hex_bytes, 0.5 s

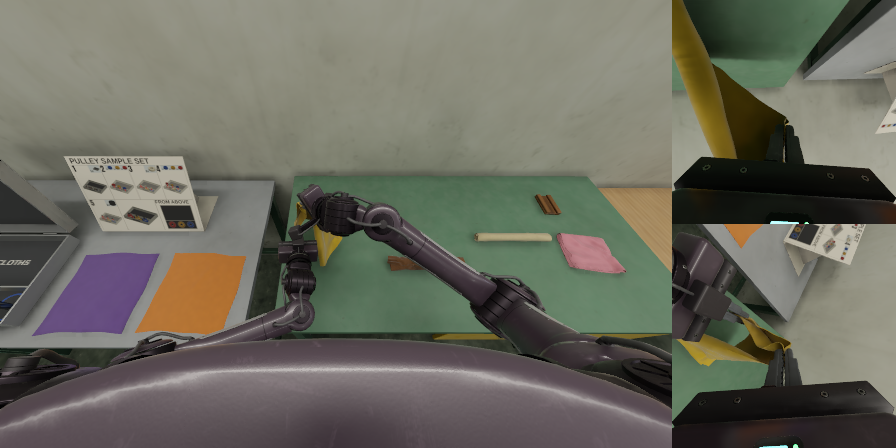R -85 488 393, -47 61 64, -48 -78 40, 2. L -127 620 389, -17 29 94, -98 -15 -13, 3. Base. Head 0 56. Camera 1642, 0 83 56, 100 0 0

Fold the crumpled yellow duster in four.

6BD8136547DB93C720FFF6557687328EA7F8A65FCF800800800800800
